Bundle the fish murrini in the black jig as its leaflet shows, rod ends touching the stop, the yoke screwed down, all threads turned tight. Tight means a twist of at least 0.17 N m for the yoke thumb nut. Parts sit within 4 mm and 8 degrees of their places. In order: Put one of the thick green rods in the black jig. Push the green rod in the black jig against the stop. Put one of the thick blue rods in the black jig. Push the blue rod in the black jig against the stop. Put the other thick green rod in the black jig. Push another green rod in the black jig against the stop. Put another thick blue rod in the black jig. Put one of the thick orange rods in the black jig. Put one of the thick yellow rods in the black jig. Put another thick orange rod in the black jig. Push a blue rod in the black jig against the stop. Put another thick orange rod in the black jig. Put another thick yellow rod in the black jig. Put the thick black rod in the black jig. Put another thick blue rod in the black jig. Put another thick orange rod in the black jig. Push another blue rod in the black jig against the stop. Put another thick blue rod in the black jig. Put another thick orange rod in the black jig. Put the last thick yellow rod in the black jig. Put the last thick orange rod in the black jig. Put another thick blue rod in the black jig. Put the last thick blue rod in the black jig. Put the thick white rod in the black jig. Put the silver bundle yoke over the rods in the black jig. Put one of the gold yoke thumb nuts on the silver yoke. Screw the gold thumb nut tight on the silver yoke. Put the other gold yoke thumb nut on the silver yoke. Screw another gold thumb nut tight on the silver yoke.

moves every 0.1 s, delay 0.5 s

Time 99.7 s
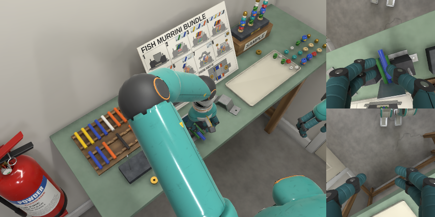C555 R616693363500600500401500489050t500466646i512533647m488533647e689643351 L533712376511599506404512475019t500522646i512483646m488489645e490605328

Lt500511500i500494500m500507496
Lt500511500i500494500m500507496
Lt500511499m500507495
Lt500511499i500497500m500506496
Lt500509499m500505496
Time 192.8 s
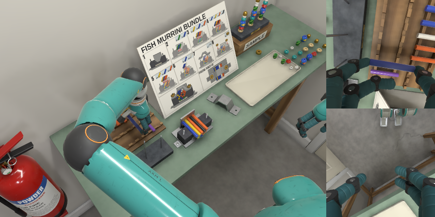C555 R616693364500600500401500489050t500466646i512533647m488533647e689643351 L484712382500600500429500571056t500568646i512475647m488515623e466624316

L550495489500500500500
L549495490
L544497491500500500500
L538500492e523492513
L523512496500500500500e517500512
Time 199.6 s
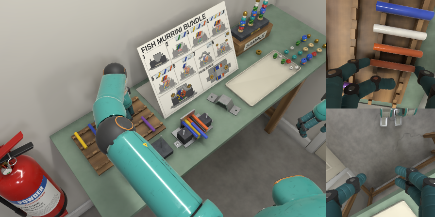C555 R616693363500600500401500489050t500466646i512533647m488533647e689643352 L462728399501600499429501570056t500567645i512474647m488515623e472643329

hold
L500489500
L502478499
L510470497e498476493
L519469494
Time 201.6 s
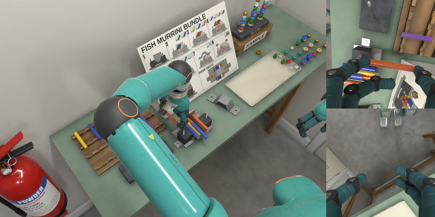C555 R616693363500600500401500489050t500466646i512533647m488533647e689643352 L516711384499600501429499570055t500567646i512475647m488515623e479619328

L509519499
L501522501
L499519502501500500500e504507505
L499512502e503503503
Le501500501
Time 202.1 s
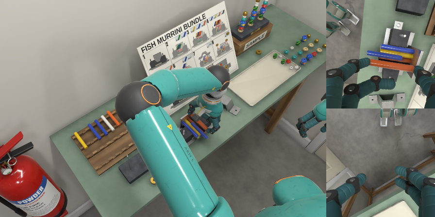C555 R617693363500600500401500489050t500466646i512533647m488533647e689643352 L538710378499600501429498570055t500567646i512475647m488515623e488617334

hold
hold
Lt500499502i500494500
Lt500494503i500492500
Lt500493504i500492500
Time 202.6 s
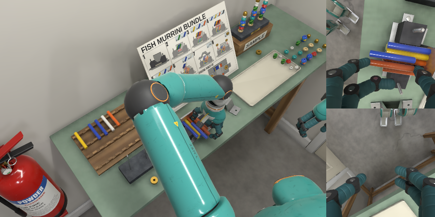C555 R616693363500600500401500489050t500466646i512533647m488533647e689643352 L539718379499600502429498570055t500567646i512475646m488515623e490620337

Li500492500
Lt500497502i500497500
Lt500505499i500502500
Lt500512496i500505500
Lt500515494
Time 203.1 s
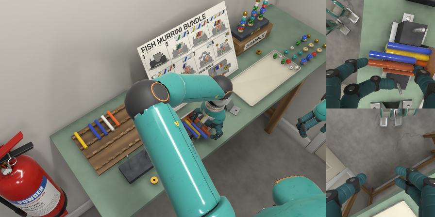C555 R616693363500600500401500489050t500466646i512533647m488533647e689643352 L539719379499600502429498570056t500564648i512468646m488515623e490620337

Lt500515494
Lt500508497
Lt500502499
hold
L499498501t500498500
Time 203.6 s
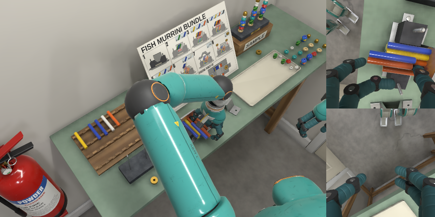C555 R616693363500600500401500489050t500466646i512533647m488533647e689643352 L539719379499600502429498570064t500573646i512469647m488515623e490620337

L500488499t500497500
L500477498
L494474499t500497501
L485479502
L470490505i500499500
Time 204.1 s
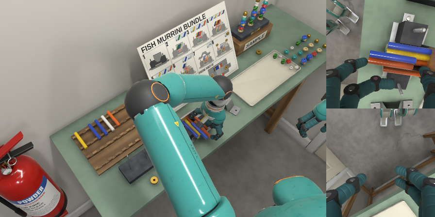C555 R616693363500600500401500489050t500466646i512533647m488533647e689643352 L539718379499600502429498570067t500577644i512469647m488515623e490620337

L457501507499500499500t500499500
L450506507t500499500
L448506508
L447506508e481507485
L447506507
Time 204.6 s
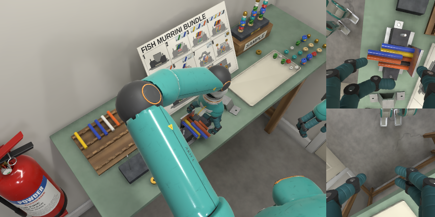C555 R617693363500600500401500489050t500466646i512533647m488533647e689643352 L532708379499600502429498570064t500573645i512469647m488515623e484616331

L448505506500500500500
L447506505t500501500
L447505502500500500500
L447506497
L448506493500500500500
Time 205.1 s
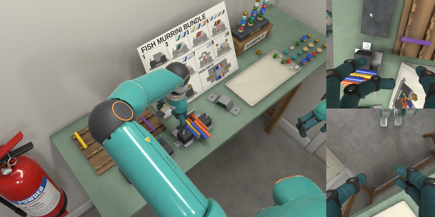C555 R616693363500600500401500489050t500466646i512533647m488533647e689643351 L503711384500600501429499570063t500572646i512469647m488515623e472621322

L448505490e488506485
L448505487500500500500e489505485
L449506485t500499500e489507486
L449507484e490508488
L450505485
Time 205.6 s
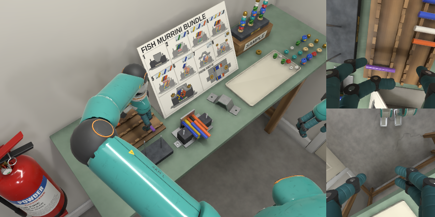C555 R616693363500600500401500489050t500466646i512533647m488533647e689643351 L473714384500600500429500570064t500573645i512469647m488515623e463627315

L450504486500500500500
L453505486
L466510490
L479514495t500501500
L491510498
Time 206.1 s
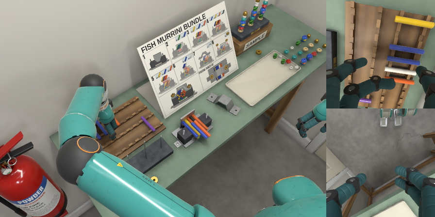C555 R616693363500600500401500489050t500466646i512533647m488533647e689643352 L445717376500600500429500570063t500572646i512469647m488515623e458631307

hold
L500500500
hold
L500501500
L501506500t500499500
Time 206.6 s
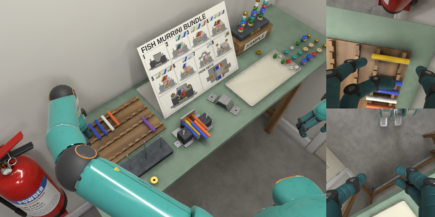C555 R616693363500600500401500489050t500466646i512533647m488533647e689643352 L428722371501600499429501570063t500572645i512469647m488515623e456636307

L501512499
L501514499
L500512499
L500507500
hold
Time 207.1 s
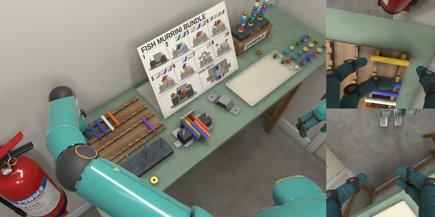C555 R616693363500600500401500489050t500466646i512533647m488533647e689643352 L428723371501600499429501570064t500573646i512469647m488515623e456637307

Lt500501500
hold
Lt500496500i500507500
hold
hold
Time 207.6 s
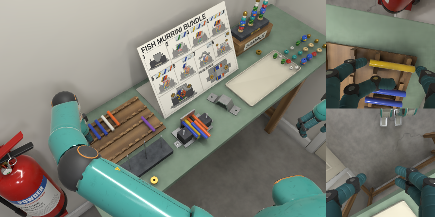C555 R616693363500600500401500489050t500466646i512533647m488533647e689643352 L429728371501600499429501570063t500572645i512469647m488515623e456640308

Lt500495500
Lt500495500i500503500
Lt500493500i500505500
Lt500493500i500507499
Lt500495501i500509498
Lt500498502i500510498
Lt500496503i500511497
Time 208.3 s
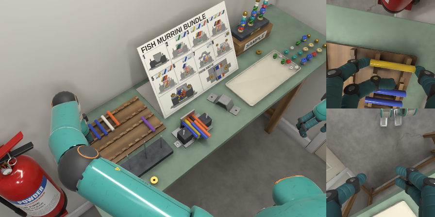C555 R616693363500600500401500489050t500466646i512533647m488533647e689643352 L429728371501600499429501570056t500568645i512474647m488515623e456640308

hold
hold
hold
L500489500
L501476500
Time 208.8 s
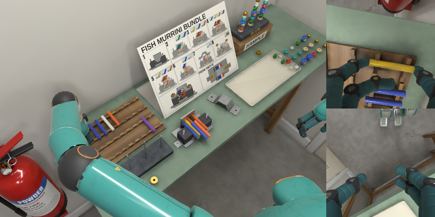C555 R616693363500600500401500489050t500466646i512533647m488533647e689643352 L429728371501600499429501570055t500567645i512475647m488515623e456640308

L507465502
L517464504
L531473507
L544485511e505483501
L549493513
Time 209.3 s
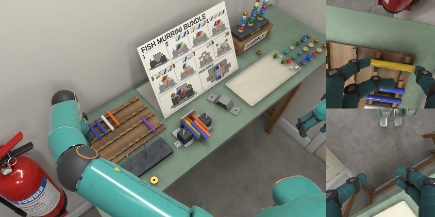C555 R616693363500600500401500489050t500466646i512533647m488533647e689643352 L429723371500600500429501570056t500568646i512476647m488515623e456637307

L551494514
L551496513
L550494513500500500500
L552494511
L552495509e513490515
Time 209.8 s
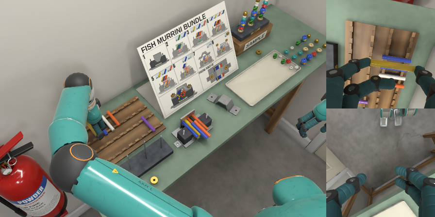C555 R616693363500600500401500489050t500466646i512533647m488533647e689643351 L447710376500600500429500570056t500568646i512476647m488515623e457628305

L552495505500500500500
L552494501
L552495496
L552494493
L551495491500501500500
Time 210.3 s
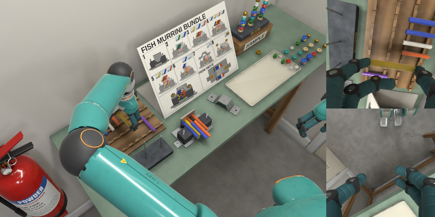C555 R616693363500600500401500489050t500466646i512533647m488533647e689643351 L476708382500600500429500570056t500568646i512476647m488515623e463623312

L552495490e517489514
L551495489500500500500e519487514
L550495489
L547499491501500500500
L542507493
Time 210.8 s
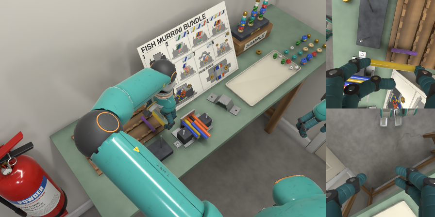C555 R616693363500600500401500489050t500466646i512533647m488533647e689643351 L505704379499600501429499571056t500568646i512476647m488515623e470618318

L526523497500500500500
L510536501
L501534503
L499525503
L499512501
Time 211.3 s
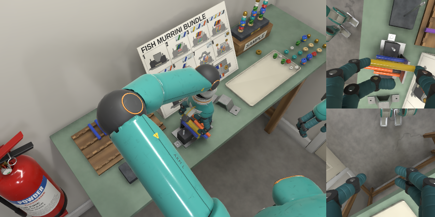C555 R616693363500600500401500489050t500466646i512533647m488533647e689643352 L531704374499600502429498571056t500568646i512476647m488515623e481613327

L499504500
hold
hold
hold
hold
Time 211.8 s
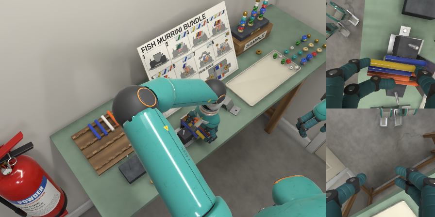C555 R616693363500600500401500489050t500466646i512533647m488533647e689643352 L534719374499600501429499571056t500568646i512476647m488515623e484621333

Lt500497502i500492500
Lt500493504
hold
Lt500494503i500493499
Lt500499501i500498500
Lt500506499i500501500
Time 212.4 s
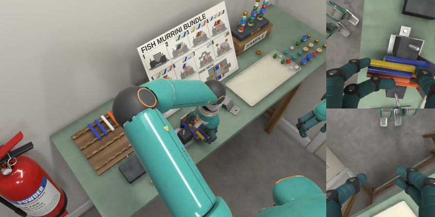C555 R616693363500600500401500489050t500466646i512533647m488533647e689643352 L534719374499600501429499571056t500568646i512476647m488515623e484621333

Lt500512496
Lt500515494i500503500
Lt500515493
Lt500508496
Lt500505497
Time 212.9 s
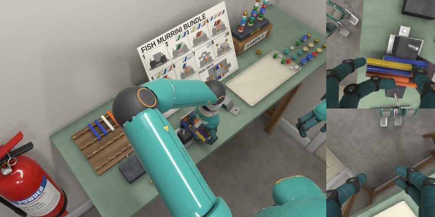C555 R616693363500600500401500489050t500466646i512533647m488533647e689643352 L534719375499600502429498571057t500565649i512466646m488515623e484621333

hold
L499498501t500501499
L500488501t500497501
L500478501t500494502e500486493
L497476501t500491503
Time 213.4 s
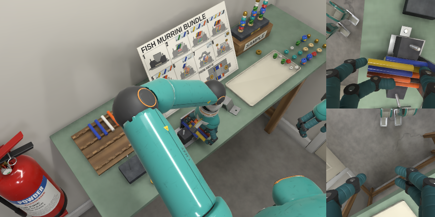C555 R616693363500600500401500489050t500466646i512533647m488533647e689643352 L534719374499600501429499571069t500578644i512469647m488515623e484621333

L491480501t500496502
L479492504t500499500
L467501509
L457506510499500500500
L452507511
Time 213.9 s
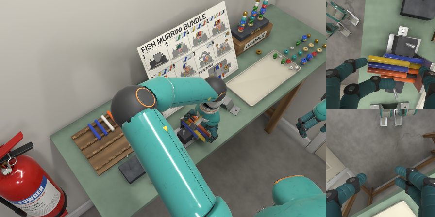C555 R616693363500600500401500489050t500466646i512533647m488533647e689643351 L534712375499600502429498571065t500574645i512469647m488515623e483616330

L452507512t500502500
L452507512500499500500
L451507512t500502500
L452507512500500499500e491509494
L452507512
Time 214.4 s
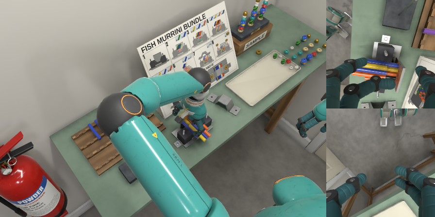C555 R616693363500600500401500489050t500466646i512533647m488533647e689643351 L517710379499600501429499571063t500572646i512469647m488515623e474619324

L452507512500500500500t500499500
L452507512t500498500
L452507512t500498500
L454506512500500500500
L457507511
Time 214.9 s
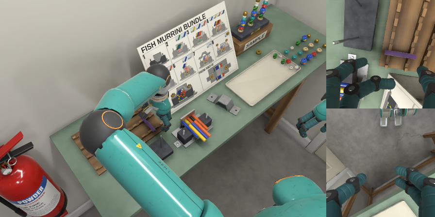C555 R616693363500600500401500489050t500466646i512533647m488533647e689643351 L493714385500600500429500570065t500574646i512469647m488515623e469624320

L469511508
L482514505
L492510503t500501500
L498503501
Lt500501500
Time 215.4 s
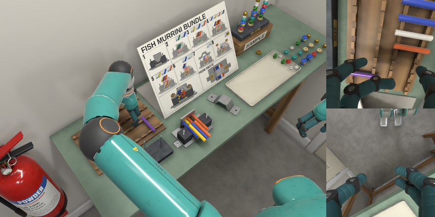C555 R616693363500600500401500489050t500466646i512533647m488533647e689643351 L464718392501600499429501570063t500572646i512469647m488515623e467635323

hold
L500501500
L499506501
L498511502500501500500
L499512502t500499500
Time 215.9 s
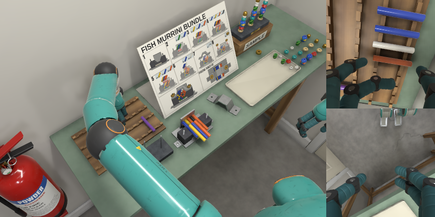C555 R616693363500600500401500489050t500466646i512533647m488533647e689643351 L457723394501600499429501570064t500573646i512469647m488515623e468639325

L500511501
L500507500
hold
hold
hold
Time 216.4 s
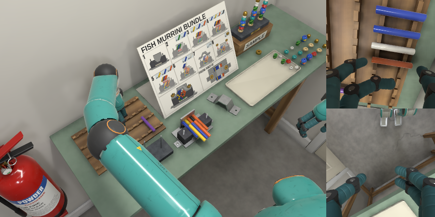C555 R616693363500600500401500489050t500466646i512533647m488533647e689643351 L456726395501600499429501571064t500573645i512469647m488515623e469642326

hold
Lt500496500i500506500
hold
Lt500495500
Lt500495500
Lt500493500i500504500
Lt500493500i500506500
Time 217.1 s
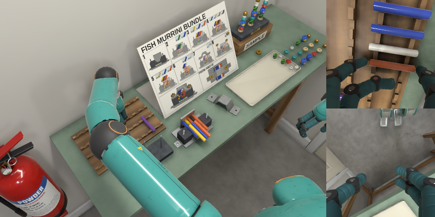C555 R616693363500600500401500489050t500466646i512533647m488533647e689643351 L456728395501600499429501571062t500571646i512470647m488515623e469643326

Li500508499
Lt500497501i500511498
Lt500499502
Lt500496503i500511497
hold
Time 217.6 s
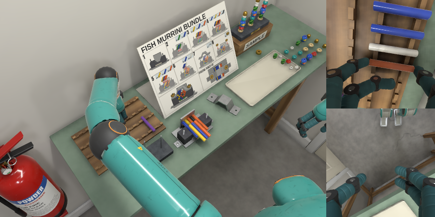C555 R616693363500600500401500489050t500466646i512533647m488533647e689643351 L456728395501600499429501571055t500565645i512473647m488515623e469643326

hold
hold
hold
hold
L499501499
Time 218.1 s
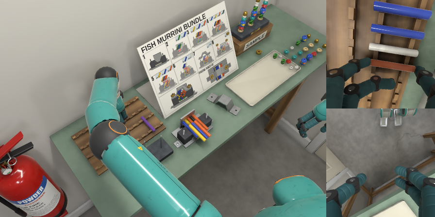C555 R616693363500600500401500489050t500466646i512533647m488533647e689643351 L456728395501600499429501571056t500568646i512476647m488515623e469643326

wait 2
L500490500
L501478500
L504470499
L510470497
L524479496e499478494
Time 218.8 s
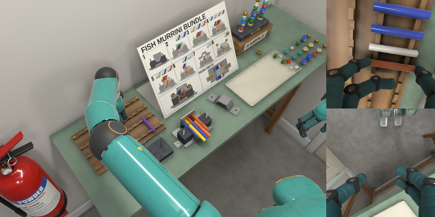C555 R616693363500600500401500489050t500466646i512533647m488533647e689643351 L456728395500600499429501571056t500568646i512476647m488515623e468643326

L538490494
L546496492
L547496491
L548497491
L549497492500500500500
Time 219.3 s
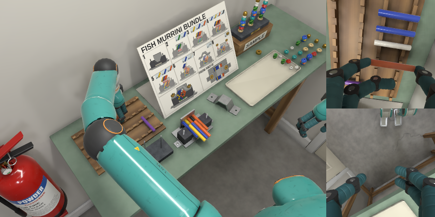C555 R616693363500600500401500489050t500466646i512533647m488533647e689643351 L459715394500600500429500571056t500568646i512476647m488515623e467633322

L550497492
L549497491e512488508
L549496491500500500500
L548496491
L549496492500501500500
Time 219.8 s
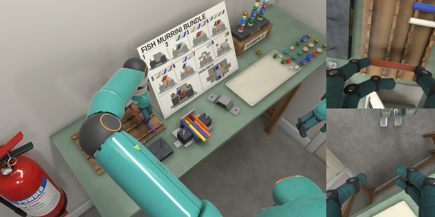C555 R616693363500600500401500489050t500466646i512533647m488533647e689643352 L485713389500600500429500571056t500568646i512476647m488515623e469626321

L549497492
L549497492500500500500
L548497492
L543497493
L535500494500500500500e522494511
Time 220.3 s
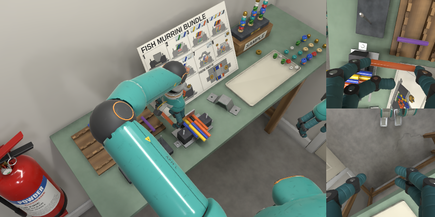C555 R616693363500600500401500489050t500466646i512533647m488533647e689643352 L512711384499600500429499571056t500568646i512476647m488515623e477620327

L522509497
L509518500
L501523501500500500500
L499519503
L499511502
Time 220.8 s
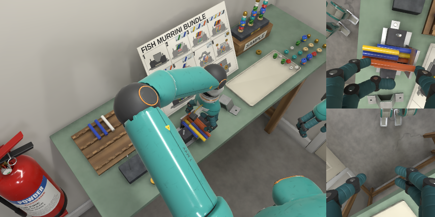C555 R616693363500600500401500489050t500466646i512533647m488533647e689643352 L538709379499600501430499571056t500568646i512476647m488515623e489617334

hold
hold
L500501500
L500501500t500499502i500492500
Lt500494503
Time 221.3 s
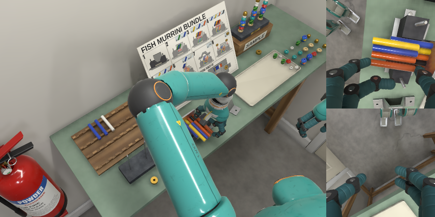C555 R616693363500600500401500489050t500466646i512533647m488533647e689643351 L542719380499600501430499571056t500568646i512476647m488515623e492621338

Lt500493504i500492500
Li500494500
Lt500497502i500499500
Lt500505499i500501500
Lt500512496i500502500
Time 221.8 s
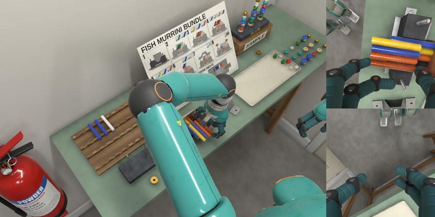C555 R616693363500600500401500489050t500466646i512533647m488533647e689643351 L542719380499600501430499571057t500569646i512473647m488515623e492621338

Lt500515494i500502500
Lt500515493
Lt500509496
Lt500500499
Lt500498500
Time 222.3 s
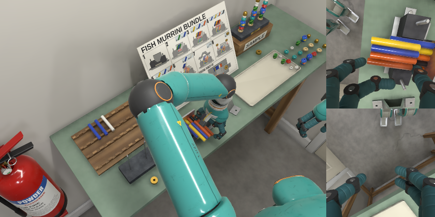C555 R616693363500600500401500489050t500466646i512533647m488533647e689643351 L542719380499600501430498571059t500567649i512468647m488515623e492621338

Lt500501498
L500500500501500501500t500494502
L500498498506499505500t500493502
L500496496512498510500
L500495495516499512500
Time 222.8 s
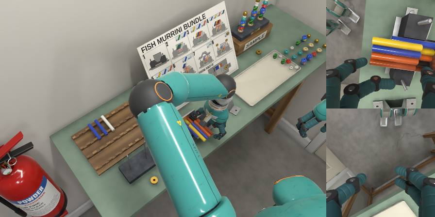C555 R616693363500600500401500489050t500466646i512533647m488533647e689643351 L542719379499600501430499571071t500580644i512469647m488515623e492621338

L499496494515500512500
L498498496509500508500
L497500501
L493500509
L488500514
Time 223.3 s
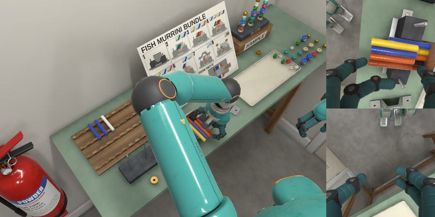C555 R616693363500600500401500489050t500466646i512533647m488533647e689643351 L541718379489599513430483569064t500573645i512469647m488515623e497615338

L488500514
L491500510t500501500
L495500506
L499500502
L506500493
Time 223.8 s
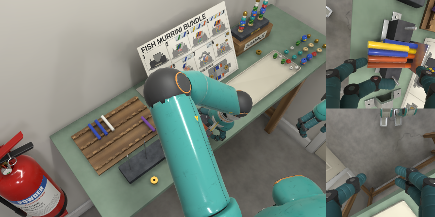C555 R616693363500600500401500489050t500466646i512533647m488533647e689643351 L539717380481595524432469566063t500572645i512469647m488515623e499613338

L512500485e510494501
L513500484
L510500486
L499500486t500499500
L488501487
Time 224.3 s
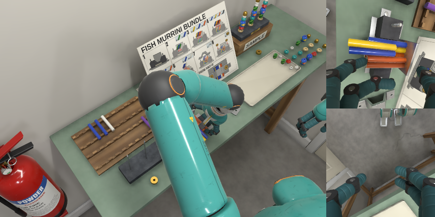C555 R616693363500600500401500489050t500466646i512533647m488533647e689643351 L536717384481595524432469566064t500573645i512469647m488515623e498614337

L487501492
L491500498
L490500507
L488500514
L488500515t500501500
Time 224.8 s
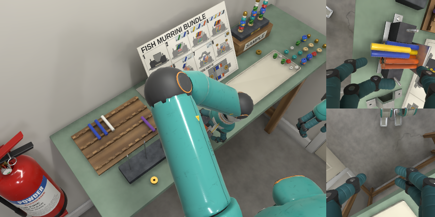C555 R617693363500600500401500489050t500466646i512533647m488533647e689643351 L539717375481595524432469566063t500572645i512469647m488515623e498611336

L491500511
L495500506
hold
L503500496
L507500492
